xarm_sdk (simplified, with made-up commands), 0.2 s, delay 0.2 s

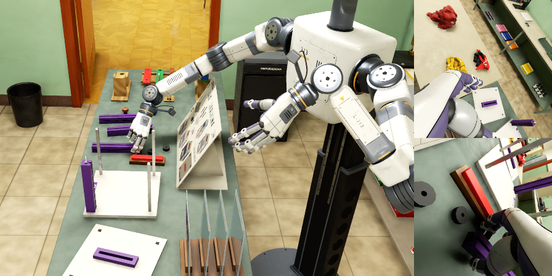R 485 -558 22, 37 -20 -91, 48 88 0, 39, tips 15 20 125, 24 74 125, 6 74 125, -10 40 67, -21 39 60. L 530 174 546, 37 -79 -49, -72 -57 39, 96, tips 15 12 123, 21 -106 124, 4 -106 125, -13 -107 122, -28 -104 102. Base. Camera 1145 944 1134, -47 -70 -54, -85 53 5
right.set_servo_cartesian([485.2, -558.5, 22.5, 180.0, 25.0, 151.0])
right.set_gripper_position(349)
right.move_thumb(14.9, 19.9, 124.8)
right.move_index(23.8, 74.4, 125.5)
right.move_middle(5.8, 74.3, 125.4)
right.move_ring(-9.9, 40.1, 66.6)
right.move_little(-21.1, 38.8, 59.8)
left.set_servo_cartesian([530.2, 173.6, 546.0, 141.6, -51.2, -19.7])
left.set_gripper_position(850)
left.move_thumb(15.0, 12.0, 123.1)
left.move_index(21.1, -105.6, 124.2)
left.move_middle(4.0, -106.2, 125.3)
left.move_ring(-12.6, -106.9, 121.5)
left.move_little(-28.2, -104.4, 102.2)
base.move(0.0, 0.0, 0.0)

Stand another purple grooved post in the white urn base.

right.set_servo_cartesian([485.4, -558.2, 21.3, 180.0, 25.1, 151.0])
right.set_gripper_position(263)
right.move_thumb(14.9, 25.9, 124.8)
right.move_index(23.8, 69.4, 125.5)
right.move_middle(5.8, 69.3, 125.4)
right.move_ring(-10.8, 40.2, 66.2)
right.move_little(-20.7, 38.8, 59.7)
left.set_servo_cartesian([529.8, 173.4, 546.3, 141.6, -51.3, -19.7])
base.move(0.1, 0.1, 0.0)
